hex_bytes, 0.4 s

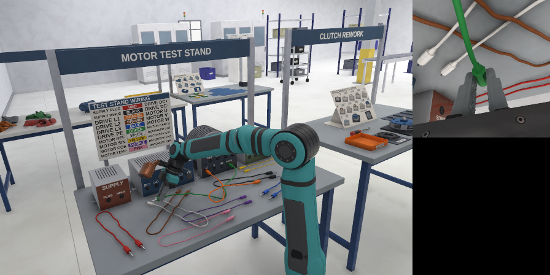R -239 666 1110, -45 87 -21, 42 0 -91, 15. Base. Camera 735, -2 33 94, 100 5 0

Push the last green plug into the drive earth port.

9B56B75E5A897EEC46FFF800800800
